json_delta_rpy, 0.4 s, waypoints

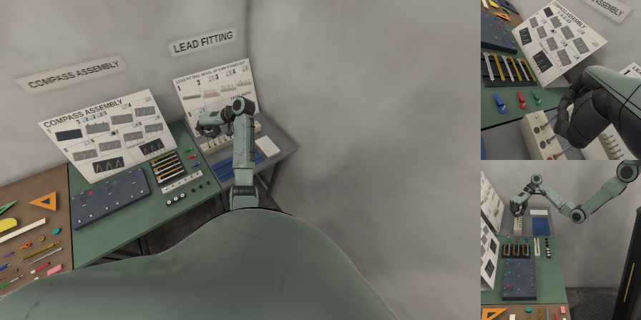R 601 311 903, -1 24 -97, 7 97 24, 0, tips 21 50 127, 26 61 129, 8 54 76, -14 52 67. Base. Head 14 56. Camera 95 16 1531, 54 14 -83, 25 -97 0

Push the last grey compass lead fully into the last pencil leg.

{"arm": {"position": {"x": -2.5, "y": -0.7, "z": -14.2}, "rotation": {"roll": -0.5, "pitch": 0.4, "yaw": 0.0}, "thumb": {"thumb_x": 4.8, "thumb_y": 20.8, "thumb_z": -12.4}, "index": {"index_x": 3.6, "index_y": -20.4, "index_z": -13.3}, "middle": {"middle_x": 0.0, "middle_y": 0.0, "middle_z": -0.1}, "ring": {"ring_x": 0.0, "ring_y": 0.4, "ring_z": 0.0}}}
